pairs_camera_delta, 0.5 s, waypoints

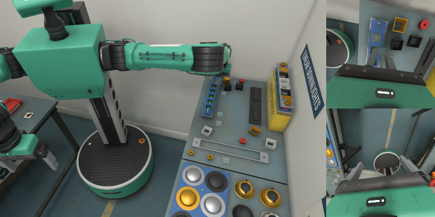R -369 165 592, 6 69 72, -100 6 2, 110. L 312 -158 1181, 12 56 82, 95 17 -26, 27. Base. Camera 1633, -6 -69 -72

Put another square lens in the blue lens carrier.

R: position x=+0 y=+0 z=+0 rotation rx=-0.1 ry=+0.1 rz=+0.0 | L: position x=-20 y=+8 z=+5 rotation rx=-0.2 ry=+0.1 rz=+0.4 grip=-4 | base forward=+0 left=+0 turn_left=+0.0
